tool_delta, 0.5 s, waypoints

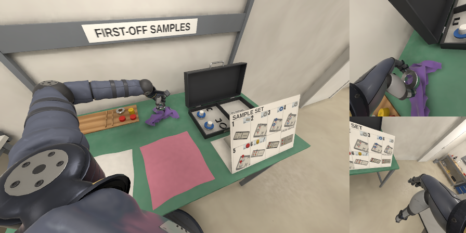R 578 236 -41, 0 100 0, 52 0 85, 96, tips 15 -12 123, 21 106 124, 4 106 125, -13 107 122, -28 104 102. L -90 499 581, 0 100 0, -31 0 -95, 52, tips 15 -12 124, 24 -79 125, 6 -79 125, -10 -43 56, -22 -41 51. Base. Head 32 46. Camera 1461, 0 72 70, 100 0 0

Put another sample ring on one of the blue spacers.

R500500500 L693433513500501533486t501476496i499513498m500511497r500500500l500500500 B500500500
